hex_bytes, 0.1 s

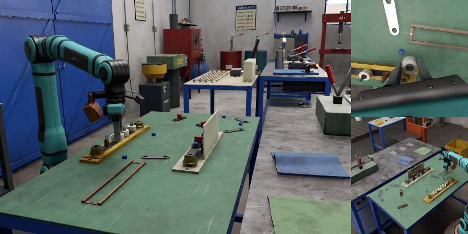R -208 332 1095, 0 100 0, 4 0 -100, 38. Base. Camera 429, 0 24 97, 100 2 0

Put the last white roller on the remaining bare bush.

76D6F17F0800800800BE0800800800
